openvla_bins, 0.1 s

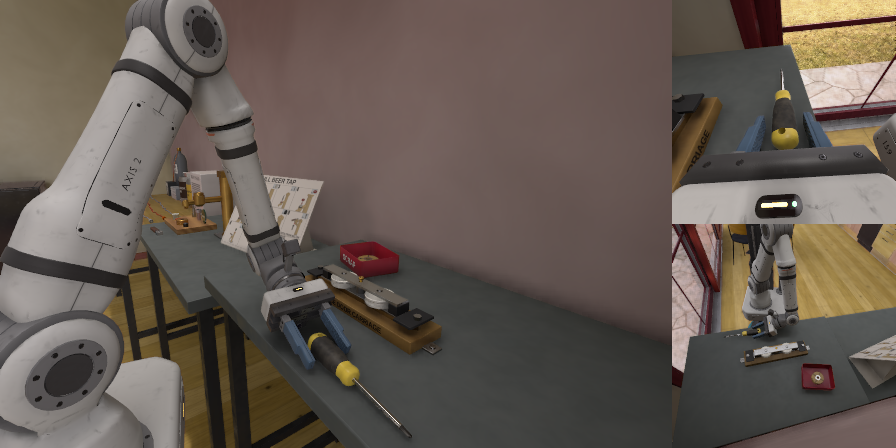R -14 190 496, 51 59 -63, -82 12 -56, 54. Camera 1170, 0 -97 -24

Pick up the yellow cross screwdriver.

128 128 128 128 128 128 118
